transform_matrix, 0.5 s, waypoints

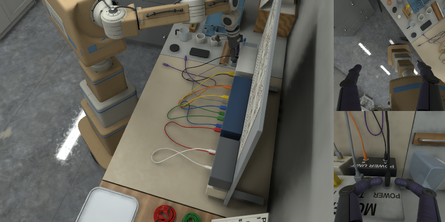R 543 -447 159, 15 -22 -96, 80 60 -1, 24, tips 0 -22 131, 0 19 130. L 358 197 557, 0 0 -100, 0 -100 0, 126, tips 0 75 146, 0 -74 147. Base. Camera -298 -1099 1177, 31 48 -82, 82 -57 -3
right matrix: -0.576 0.803 0.153 0.543 0.773 0.596 -0.220 -0.447 -0.268 -0.008 -0.963 0.159; gripper: 0.024; thumb: 0.000 -0.022 0.131; index: 0.000 0.019 0.130
left matrix: 1.000 0.000 -0.003 0.358 0.000 -1.000 0.001 0.197 -0.003 -0.001 -1.000 0.557; gripper: 0.126; thumb: 0.000 0.075 0.146; index: 0.000 -0.074 0.147
base: 0.000 0.000 0.000

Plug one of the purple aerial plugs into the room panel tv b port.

right matrix: -0.578 0.800 0.163 0.538 0.768 0.600 -0.223 -0.437 -0.276 -0.004 -0.961 0.179; gripper: 0.027; thumb: 0.000 -0.022 0.130; index: 0.000 0.022 0.130
left matrix: 1.000 0.001 -0.002 0.359 0.001 -1.000 0.000 0.197 -0.002 0.000 -1.000 0.556
base: 0.000 0.000 0.001
